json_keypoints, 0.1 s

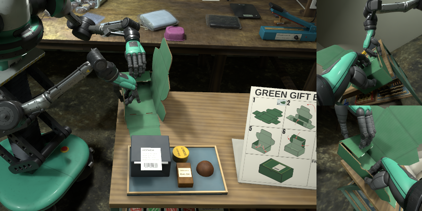R 518 32 859, -2 -2 -100, 69 73 -2, 0, tips 17 37 123, 22 51 126, 4 47 122, -12 44 120, -27 88 110. L 485 157 887, 26 -40 -88, -48 74 -47, 51, tips 15 -14 124, 21 -79 125, 4 -80 126, -13 -80 121, -28 -82 109. Base. Camera 976 -828 1639, -27 72 -64, 92 39 6
{"right": {"points": [519.5, 34.2, 978.7, 510.9, 24.9, 859.0, 524.6, 39.5, 858.5], "thumb": [16.9, 37.5, 122.8], "index": [21.7, 50.6, 125.8], "middle": [3.9, 47.4, 121.7], "ring": [-11.9, 43.7, 120.4], "little": [-27.5, 87.7, 109.7]}, "left": {"points": [453.7, 204.0, 992.5, 468.1, 182.6, 870.1, 502.1, 130.4, 903.6], "thumb": [15.0, -14.0, 124.5], "index": [21.0, -79.1, 125.1], "middle": [4.1, -80.4, 125.5], "ring": [-12.7, -80.2, 121.4], "little": [-27.5, -82.0, 109.1]}, "base": [0.0, 0.0, 0.000]}

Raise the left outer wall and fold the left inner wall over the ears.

{"right": {"points": [520.0, 34.1, 965.4, 509.5, 23.7, 845.9, 523.2, 38.3, 845.1], "thumb": [19.1, 66.3, 108.3], "index": [18.5, 29.9, 115.8], "middle": [4.2, 44.4, 120.0], "ring": [-11.3, 42.8, 120.0], "little": [-27.4, 88.5, 109.7]}, "left": {"points": [467.4, 185.5, 994.4, 470.0, 182.7, 869.3, 506.8, 126.2, 891.5], "thumb": [14.6, -14.2, 123.8], "index": [21.0, -79.2, 125.2], "middle": [4.1, -80.8, 125.9], "ring": [-12.8, -80.5, 121.3]}, "base": [0.0, 0.1, 0.000]}
